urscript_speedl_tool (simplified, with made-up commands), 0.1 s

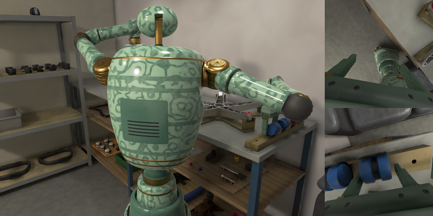R 490 434 1053, -1 100 2, -78 1 -63, 76. L -153 172 1405, 0 100 0, 96 0 -28, 110. Base. Camera 495, 0 29 96, 100 2 0

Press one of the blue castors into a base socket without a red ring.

right: speedl(in_tool([0.003, 0.003, 0.014, 0.00, 0.00, 0.00]), a=5)
right: rq_move(80)
left: speedl(in_tool([0.000, 0.000, 0.000, 0.00, 0.00, 0.00]), a=5)
left: rq_move(0)
set_base([0.000, 0.000, 0.00])
